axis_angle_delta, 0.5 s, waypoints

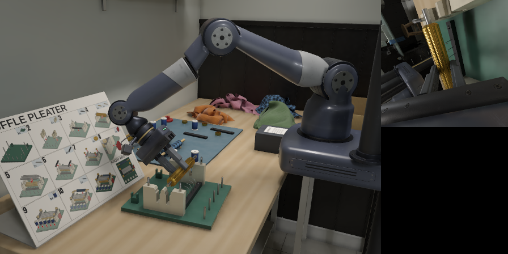R 405 310 96, -77 -7 -63, 63 7 -77, 25. Base. Camera 5 1119 510, 40 -87 -31, -91 -42 2

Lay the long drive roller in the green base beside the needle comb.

position: 0.0 0.1 -2.0; rotation: -0.19 0.97 0.15 0.2; gripper: 0.0
base: 0.0 0.0 0.0
